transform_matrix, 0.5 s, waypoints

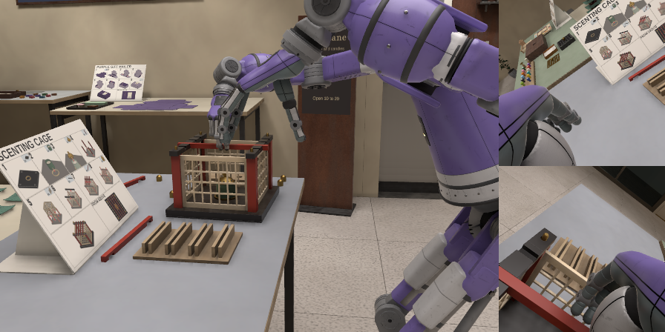R 553 -115 188, 0 2 -100, 4 100 2, 23, tips 15 28 124, 24 66 125, 6 66 125, -10 40 64. L 368 440 326, 0 0 -100, -100 0 0, 96, tips 15 12 123, 21 -106 124, 4 -106 125, -13 -107 122. Base. Camera 258 1232 481, 16 -95 -25, -99 -16 -2
right matrix: -0.999 0.044 -0.002 0.553 0.044 0.999 0.015 -0.115 0.002 0.015 -1.000 0.188; gripper: 0.023; thumb: 0.015 0.028 0.124; index: 0.024 0.066 0.125; middle: 0.006 0.066 0.125; ring: -0.010 0.040 0.064
left matrix: 0.000 -1.000 0.000 0.368 -1.000 0.000 0.000 0.440 0.000 0.000 -1.000 0.326; gripper: 0.096; thumb: 0.015 0.012 0.123; index: 0.021 -0.106 0.124; middle: 0.004 -0.106 0.125; ring: -0.013 -0.107 0.122
base: 0.000 0.000 0.000

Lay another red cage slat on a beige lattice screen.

right matrix: -0.999 0.044 -0.001 0.553 0.044 0.999 0.015 -0.115 0.002 0.015 -1.000 0.206; gripper: 0.024; ring: -0.010 0.040 0.065
